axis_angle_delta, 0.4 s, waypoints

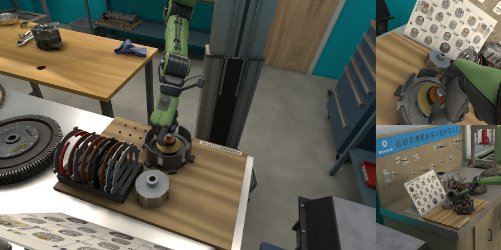R 400 -267 87, 2 8 -100, 92 -39 -1, 29, tips 16 17 107, 16 77 108, 6 44 70, -10 41 62. Base. Camera 929 -241 617, -75 4 -66, 0 100 7

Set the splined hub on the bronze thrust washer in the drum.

position: 0.0 -0.1 5.0; rotation: -0.94 0.03 0.33 1.7; thumb: -0.1 -0.1 0.0; index: 0.0 0.0 0.0; middle: 0.0 0.0 0.4; ring: 0.0 -0.1 0.4
base: 0.0 0.0 0.0
